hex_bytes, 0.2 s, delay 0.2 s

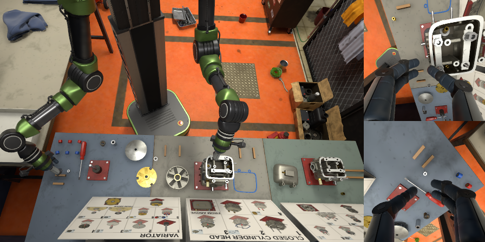R -519 950 189, 0 100 0, -74 0 67, 25, tips 0 -22 145, 12 20 147, -12 20 147. L 178 830 240, 0 100 0, -27 0 -96, 15, tips 0 14 144, 12 -18 147, -12 -18 147. Base. Camera 1080, 4 91 41, 100 -4 0

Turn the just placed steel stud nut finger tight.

800800800800800800CAC80080080080080080080080080081D83C800800800800D2A80080D806800800800800800800800800800
